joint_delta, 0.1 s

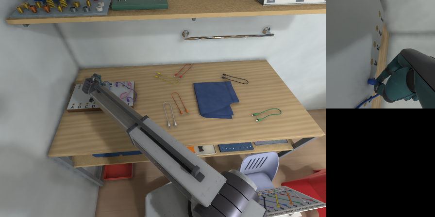R joints -41 83 283 -43 -41 -2, 795 499 886, 54 -44 -72, 64 77 1, 0, tips 13 44 122, 16 60 122, 7 38 78, -8 29 64, -17 31 56. Torso joints 635. Base. Head -5 53. Camera 27 166 1606, 60 -5 -80, -8 -100 0

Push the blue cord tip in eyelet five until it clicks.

R500501499503496496500t502501497i501494499m500498503r500499506l500501509 B500500500
